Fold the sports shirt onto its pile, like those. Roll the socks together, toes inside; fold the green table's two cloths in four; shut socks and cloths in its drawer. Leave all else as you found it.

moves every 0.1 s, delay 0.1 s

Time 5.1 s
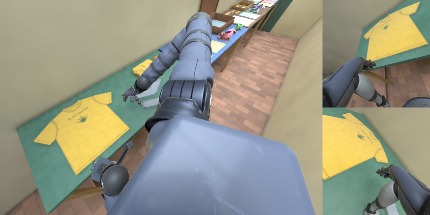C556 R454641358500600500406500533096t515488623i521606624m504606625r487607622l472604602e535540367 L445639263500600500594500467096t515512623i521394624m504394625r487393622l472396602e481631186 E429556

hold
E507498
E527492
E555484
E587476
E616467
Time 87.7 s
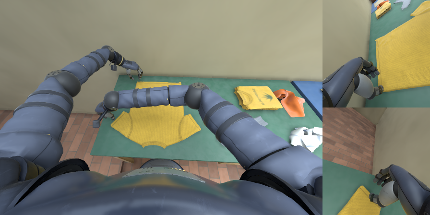C558 R429631316499600500407499536030t515524624i521569625m504569625r488569621l472572609e533575309 L456632394504600501403504476030t515476624i521431625m504430625r487430622l472428609e417567316 E503558

R501513500e500514500 L500513500e500512500
R501521500e500521500 L501521500e501520500
R500523500e500523499 L501523501e501522500
R500522500e499522500 L500522500e501522500
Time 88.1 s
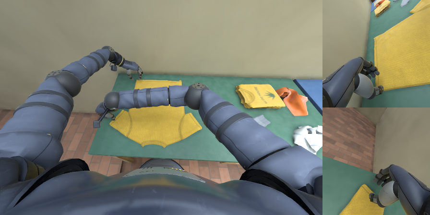C558 R429632317499600500407499536030t515524624i521569625m504569625r488569621l472572609e533574309 L456632394504600501403504476030t515476624i521431625m504430625r487430622l472428609e417566316 E503558

R500517500e500518501 L500517499e498519500
R500508500e500510501 L500509499
hold
hold
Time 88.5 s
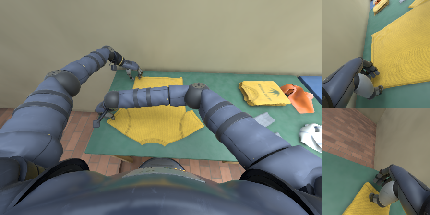C558 R429631317499600500407499536030t515524624i521569625m504569625r488569621l472572609e533575309 L456632394504600501403504476030t515476624i521431625m504430625r487430622l472428609e417567316 E503558

hold
hold
R500506500 L500505500
R500510500e500512495 L500510500
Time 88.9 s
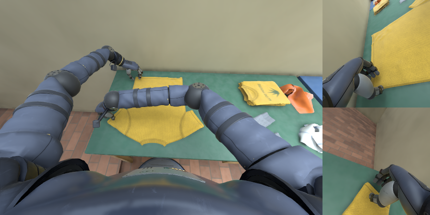C558 R429631317499600500407499536030t515524624i521569625m504569625r488569621l472572609e533575309 L456632394504600501403504476030t515476624i521431625m504430625r487430622l472428609e417567316 E503558

R500512500e500516494 L500512500
R501511499e500513495 L501511500
R501508499e500512495 L501508500
R500504500e500511495 L500504500
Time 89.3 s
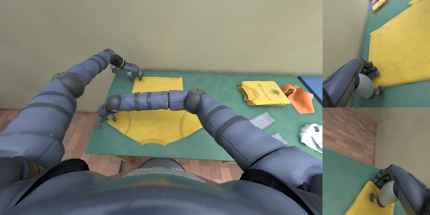C558 R429636316499600500407499536030t515524624i521569625m504569625r488569621l472572609e533580307 L456637394504600501403504476030t515476624i521431625m504430625r487430622l472428609e419569316 E503558

R500503500e500510495 L499503499
R500503500e500508496 L500502499
Re500505497 L500503500
Rt501500500
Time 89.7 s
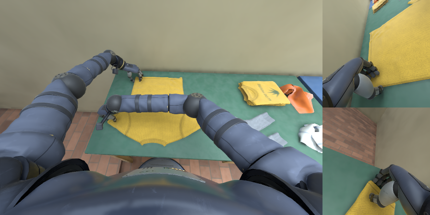C558 R429637317499600500407499536030t514524624i521569625m504569625r488569621l472572609e533584306 L456637394504600501403504476030t514475624i521431625m504430625r487430622l472428609e420570316 E503558

hold
hold
R500502501501500501500t501503500i500499500m500499500r500495500l500495500 Lt501496499r500505500l500505500
R500502500501500502500t502511498i500495499m500497499 L500502500t501488497i500505499m500502499
R501502500t502519495i500491498m500495499 Lt502480495i500509498m500505499
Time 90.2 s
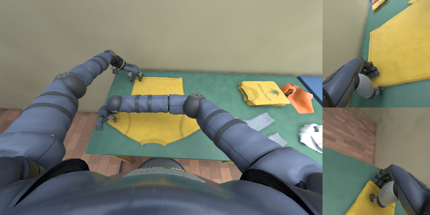C558 R429637317499600500407498536030t515524624i521569625m504569625r488569621l472571609e533584305 L456637394504600501403504476029t515475624i521431625m504430625r488431622l472429610e420570316 E503558

R501502500500500501500t502520494i500490497m500494498r500498500l500497500 Lt502481495i500510498
Rt501514496i500492498m500495499r500498500l500497500 Lt501487496m500505499r500502500l500502500
Rt501508498i500495499m500496499r500497500l500497500 Lt500493498i500505499m500504500r500503500l500503500
Rt500502500r500497500l500497500 Lt500498500r500504500l500504500
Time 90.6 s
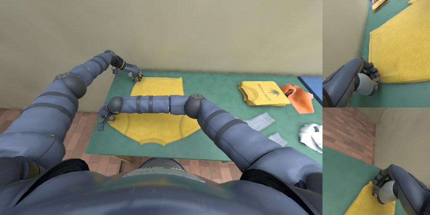C558 R430638316497600501407497536002t517544619i521559623m504563623r488564621l472566609e534585305 L456638394504600501403504476003t517456619i521440623m504435624r488435622l472433610e420570316 E503558

Rt500504499i500496499m500497500r500497500l500497500 Lt500496499i500505499m500503500
Ri500495499r500497500l500497500 Lm500503500r500503500l500503500
Rt500505498i500494499m500497500r500497500 Lt500494498i499506498m500503499r500503500
Rt500506498m500497500l500498500 Li499507498m500503499l500502500
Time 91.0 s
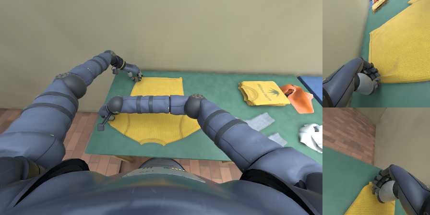C558 R430638316497600501407497536000t517545620i521559623m504560623r488560621l472562609e534585305 L456638394504600501403504476000t517455620i521440624m504439624r488439622l472437610e420570316 E503558

Ri499493499r500498500l500498500 Lt500493497m500503499r500502500l500502500
Rt501508498i499493498m500497500r500498500l500498500 Li500508498
Rt501508497i499492497r500497500l500497500 Lr500501500
Rt501509496i500492497m500497499 Lt501492497m500502500r500501500l500501500
Rt501509496i500491497m500497499r500498500l500498500 Li500509497r500501500
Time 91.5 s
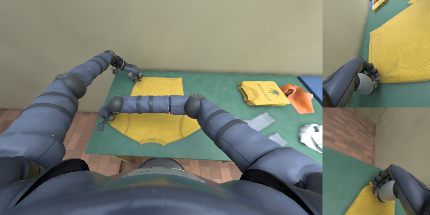C558 R429638316497600501407497536000t516545620i520558624m504557624r488557621l472559609e534585305 L456638394504600501403504476000t516455620i521440624m504441623r488442622l472440609e420570316 E503558

Lr500501500
Rr500499500 Lt500491497m500503499r500501500l500501500
Rt501510496r500499500l500499500 Lr500501500
Ri499490497 Li499510497
Lt500491496m500503499r500501500l501501500
Rm500498499r500499500 Lr500501500
Rl501499500 Ll500501500
Rt502511496m500497500 Lt501490496i500511497r500501500
Ll500501500
hold
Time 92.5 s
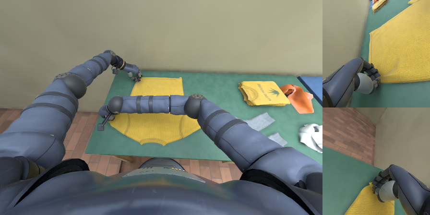C558 R429638316497600501407497536000t516545621i520558625m504555624r488553621l473555609e534585305 L456638394504600501403504476000t517455621i521441625m504443624r488445622l472443609e420570316 E503558

R500501501t502512495i500489496r500499500l500499500 Lt500489495i499511496m500503499r500501500l500501500
Rm500497498
Ri500488496
Rr500499500 Ll500501500
hold
Rt501512495
R501494500 L500498500
R502483500l500499500 L501492500
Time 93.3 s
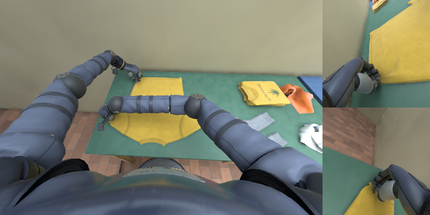C558 R430637317497600501407497536000t516545621i521557625m504554623r488552621l473554609e534585305 L456638394504600501403504476000t517455621i521441625m504444623r488446622l472445609e420570316 E503558

R505476500 L502488500
R508476500 L503487500
R511479499 L504489499
R514481499 L506490499
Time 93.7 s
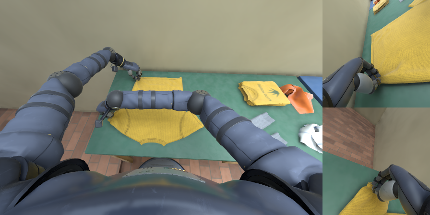C558 R432628317497600501407497536000t516545621i521558625m504554623r488552621l473553609e537582307 L457633394504600501403504476000t517455621i521441625m504444623r488446622l472445609e418568316 E503558

R517483499 L506491500
R519484499 L507491500
R522485499t501512495 L508492500
R525486498 L509492499
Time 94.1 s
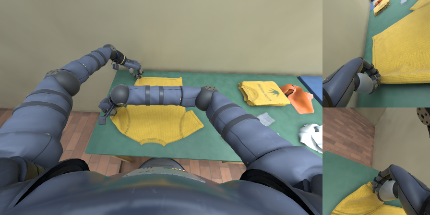C558 R440621316497600501407496536000t516545621i521557625m504554623r488552621l473553609e543579310 L460629393504600501403504476000t517455621i521441625m504444623r488446622l472445609e417566316 E503558

R527488498e526494506 L510493499
R528490499e527494505 L511494499
R529492499e529495503 L512495500
R531493498 L512495500
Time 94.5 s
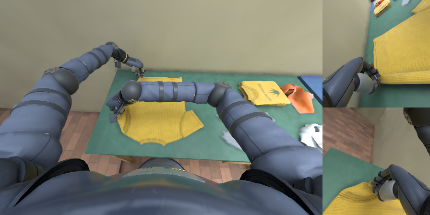C558 R451616316497600501407496536000t516546622i521558625m504554623r488552621l473553609e554577312 L464626393504600501403504476000t517455621i521441625m504444623r488446622l472445609e416565316 E503558

R532494498 L512496499
R533496498 L512497499
R533498498 L512498499
R533499498 L512499499
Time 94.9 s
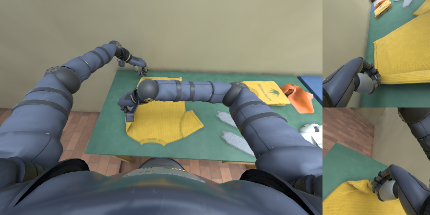C558 R465613315497600501407496536000t516546622i521558625m504554623r488552621l473553609e567576312 L469625393504600501403504476000t517455621i521441625m504444623r488446622l472445609e418564317 E503558

R533501498 L513500499e505497502
R532502498 L512500499e505497502
R531504498 L511501499e505499502
R530506498 L511503499
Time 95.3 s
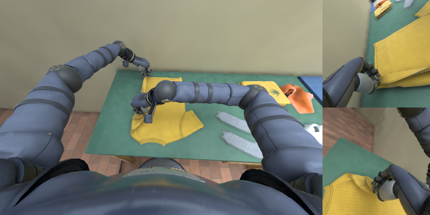C558 R479614314497600501407496536000t516546621i521558625m504554623r488552621l473553609e581576309 L474625393504600501403504476000t517455621i521441625m504444623r488446622l472445609e420564318 E503558

R529507498 L511503499
R527508498 L510504499
R525510498 L509505499
R522512498 L508506500
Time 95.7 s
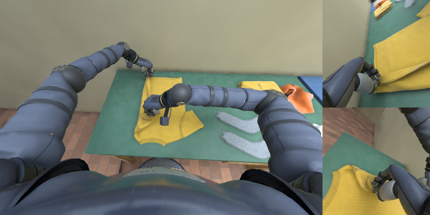C558 R491617313497600501407496536000t516546621i521558625m504554623r488552621l473553609e594577303 L479627392504600501403504476000t517455621i521441625m504444623r488446622l472445609e422564318 E503558

R520514499 L507506500
R517515499 L506507500
R514517499e514503489 L505508500
R511519499e510503491 L504509499
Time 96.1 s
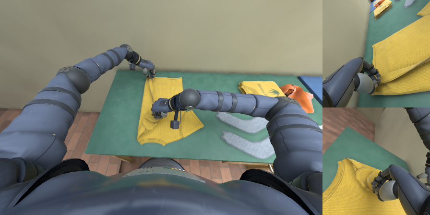C558 R499623313497600501407497536000t516546621i521558625m504554623r488552621l473553609e603578297 L482629392504600501403504476000t517455621i521441625m504444623r488446622l472445609e425566319 E503558

R508522500 L503511499
R506526500 L502513499
R503520500 L501510500
R501510500
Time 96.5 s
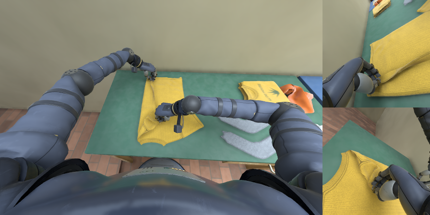C558 R502633313497600501407497536000t516546621i521558625m504554623r488552621l473553609e606581293 L483634392504600501403504476000t517455621i521441625m504444623r488446622l472445609e427568319 E503558

hold
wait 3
R500499500
hold
R500499500
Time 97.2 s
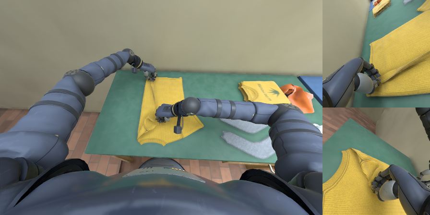C558 R502634313497600501407497536000t516546621i521558625m504554623r488552621l473553609e606582293 L483635392504600501403504476000t517455621i521441625m504444623r488446622l472445609e428569319 E503558

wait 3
Rt501509496i499490496m501498499l500501500 Lt500491497i499510497m500502500l500499500
Rt500501500i499495498m501502501r500504500l500505500 Lt499500500i500505498m500499501r500497500l500496500
Rt499491502i500501499m500505501r500508500l500506500 Lt498510503i500499500m500496502r500493500l500494500
Rt499488503i500502500m500506502r500508500l500506500 Lt498512503i500498500m500495501r500493500l500494500
Rt499487502i500503500m500505501l500506500 Lt499513503l500495500
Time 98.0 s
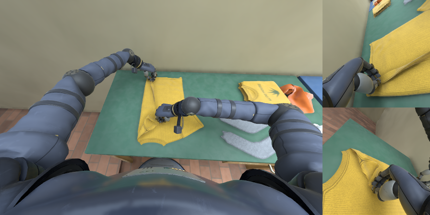C558 R502634313497600501407497536000t515544622i521558625m504556624r488555621l473557609e606582293 L483635392504600501403504476000t516457622i521442625m504443624r488443622l472441609e428569319 E503558

Rt500493502i500502501m500502501l500504500 Lt500506501
Rt500498500 Lt500502500
Ri500501500m500501500r500501500l500502500 L501500500
Rt500498500i500503500m500503500r500503500l500503500 Lt500502500i500497500m500497500r500497500l500497500
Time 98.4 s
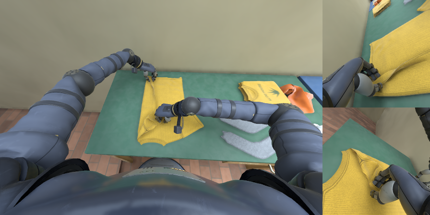C558 R502634313497600501407497536013t515532625i521560625m504560626r488560621l473562609e606582293 L483635392504600501403504476014t515468625i521439625m504439625r488439622l472436609e428569319 E503558

R500499500
hold
Ll501500500
Rt500497500i500504500m500503500r500504500l500503500 Lt500503500i500497500m500497500r500497500l501497500
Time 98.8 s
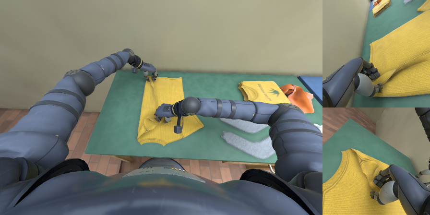C558 R502634313497600501407497536017t515531625i521563625m504563626r488563621l473565609e606582293 L483635392504600501403504476018t515470625i521436625m504436625r488436622l472434610e428569319 E503558

hold
Ri500503500l500503500 Lt500503500
Rt501500500i500499500m500500499r500499500l500501500 Lt500501500l499500500
Rt501496500i500503500m500504500r500503500l500504500 L501500500t500503500i500497500m500497500r500497500l500497500
hold
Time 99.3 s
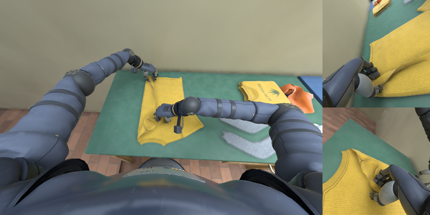C558 R502634313497600501407497536023t515528625i521566625m504566625r488567621l472568609e606582293 L483635392504600501403504476024t515473625i521434625m504434625r488433622l473431610e428569319 E503558

hold
Rm500501500
R501496500 L499496500
R502490500 L498490500
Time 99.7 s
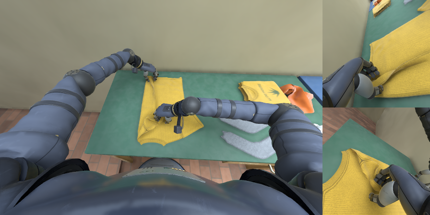C558 R502634313497600501407497536030t515524625i521569625m504569625r488570621l472572609e606582293 L483635392504600501403504476029t515475625i521431625m504431625r487430622l473428609e428569319 E503558

R504485500 L498486500
R504484501 L498485499
R504485501 L497485500
R504485501 L497485500
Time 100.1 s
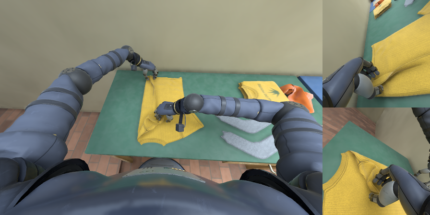C558 R504628313497600501407497536030t515524625i521569625m504569625r488570621l472572609e607579293 L483630392504600501403504476029t515475625i521431625m504431625r487430622l473428609e426567319 E503558

R510486508 L495487496e488489499
R519488518 L490488490
R525489525 L486490485
R527489527 L484491484
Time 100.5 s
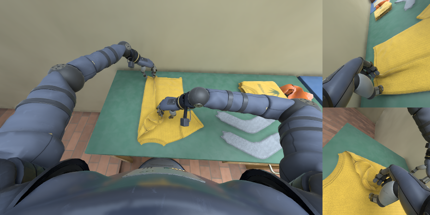C558 R508623317497600501407497536030t515524625i521569625m504569625r488570621l472572609e611574292 L480624390504600501403504476029t515475625i521431625m504431625r487430622l473428609e420563318 E503558

R528489527 L485491484
R528490527 L485491484
R527490527 L485490484
R527489527 L485490485
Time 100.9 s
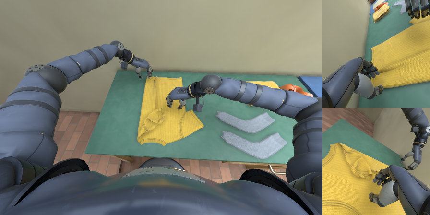C558 R520618328497600501407497536030t515524625i521569625m504569625r488570621l472572609e617568288 L474620384504600501403504476029t515475625i521431625m504431625r487430622l473428609e408560313 E503558

R527489527 L485491485
R527490527 L485491485
R521493519500500500500e504492498 L489493488
R509496509 Le495495498
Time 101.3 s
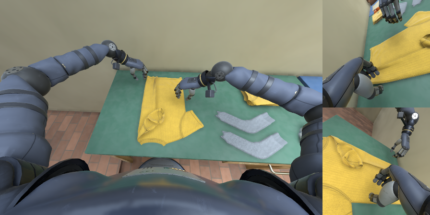C558 R532614340497600501407497536030t515524625i521569625m504569625r488570621l472572609e620565286 L467616377504600501403504476029t515475625i521431625m504431625r487430622l473428609e399558308 E503558

hold
R500500500
L500500500
hold
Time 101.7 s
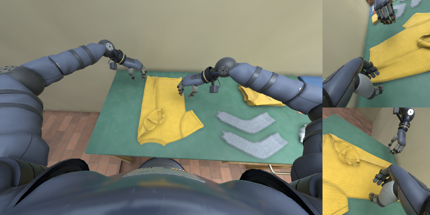C558 R534613342497600501407497536030t515524625i521569625m504569625r488570621l472572609e621563286 L466616376504600501403504476029t515475625i521431625m504431625r487430622l473428609e397557307 E503558

hold
R500501499 L499499500
hold
L500499500
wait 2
R502501513 L503504481500501500500i500501500m500501500r500501500l500501500
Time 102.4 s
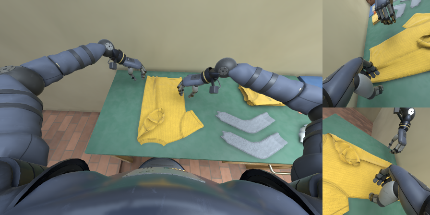C558 R534613342497600501407497536030t515524625i521569625m504569625r488570621l472572609e621563286 L466615376504600501403504476029t515475625i521431625m504431625r487430622l473428609e397556307 E503558

R503503527 L506508461500503501500t500498500m500499500r500502500l500502500
R503504532 L506510452500503501500t501494499i500502500m500501500
R504504532 L506509452499503501500t500498500i500502500m500503500r500502500l500502500e481495484
R505505533501499500500 L506509452499503501500t501495499i500503500m500502500
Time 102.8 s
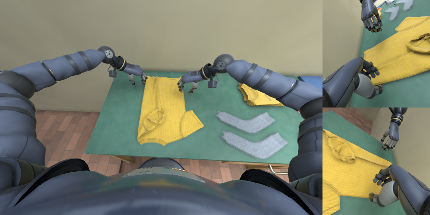C558 R535614351497600501407497536030t515524625i521569625m504569625r488570621l472572609e617564290 L468618363503600501402503479027t515473624i521432625m504431625r488432622l473430610e391557302 E503558

R505505533 L507509453499504501500t500500501m500503500r500502500l500502500
R504505532 L507509453499504501500t500497500m500501500
R504504532500500501500 L507509453499503501500t500492498i500504499m500502499r500502500l500502500
R504504532 L507509453499503501500t500498499i500502500m500501500e490497489
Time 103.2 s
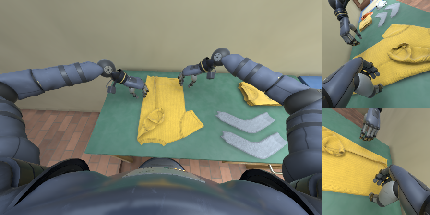C558 R537616365496600501406496535030t515524625i521569625m504569625r488570621l472572609e610566296 L471622342501600500401501484021t515471625i521435625m504434625r488434622l473432610e384555295 E503558

R504505530 L508510455499503501500t500502500i500501500m500501500
R502504522 L511511467
R500504513 L514513479500501500500i500499500
R499504509 L517513486
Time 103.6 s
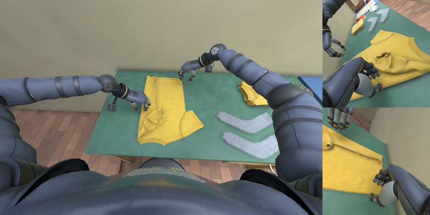C558 R538618377495600500406495535030t515524625i521569625m504569625r488570621l472572609e601568302 L474626325500600500401500487018t515469624i521437625m504435625r488435622l473433610e381556292 E503558

R498504508 L517514486
R498504507 L517514486
R498503507 L517513487
R499503506 L517508491
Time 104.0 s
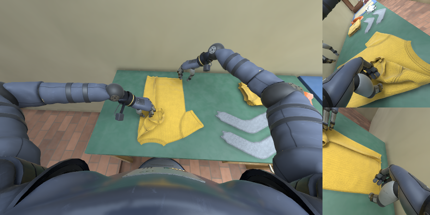C558 R538620381495600501406495535030t515524625i521569625m504569625r488570621l472572609e598569304 L481632319500600500401500488020t515470624i521436625m504435625r488435622l473433610e385559296 E503558

R500502505 L517503495
R499502504 L516500497
R499502503 L516500497
R499502503 L516501497
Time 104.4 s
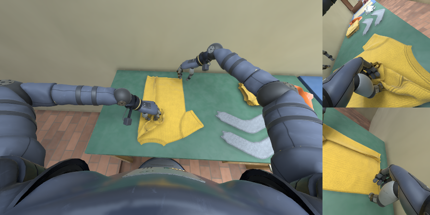C558 R537621383495600501406495535030t515524625i521569625m504569625r488570621l472572609e595569306 L489634316500600500401500488020t515470624i521436625m504435625r488435622l473433610e390563300 E503558

R499502504 L516501497e514502511
R499502504 L517500497
R500501504 L517500497
R500501504 L516500497
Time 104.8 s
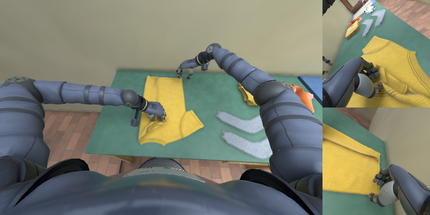C558 R537622385495600501406496535030t515524625i521569625m504569625r488570621l472572609e593569307 L496634315500600500401500488020t515471624i521436625m504435625r488435622l473433610e395564304 E503558

R499501504 L516500497
R498502503 L517500497
R499502503 L516499497
R499503503 L514495497
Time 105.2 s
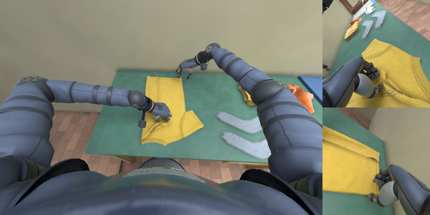C558 R536623386496600501406496535030t515524625i521569625m504569625r488570621l472572609e591570308 L503634313500600500401500488020t515471624i521436625m504435625r488435622l473433610e401567308 E503558

R499503503 L512492497
R498504502 L512489498
R498504502 L512489499
R498504502 L512489498
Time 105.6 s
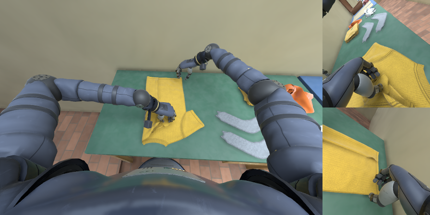C558 R536624388495600501406495535030t515524625i521569625m504569625r488570621l472572609e589570308 L508631312500600500401500488020t515471624i521436625m504435625r488435622l473433610e406567311 E503558

R499503502 L513490498t500501500i500499500r500499500l500499500
R499504501 L523494498500499500500
R499504501 L533499498500497499500t500502500i500498500m500498500r500498500l500498500
R499505501e498498502 L539502497500496499500e537510511
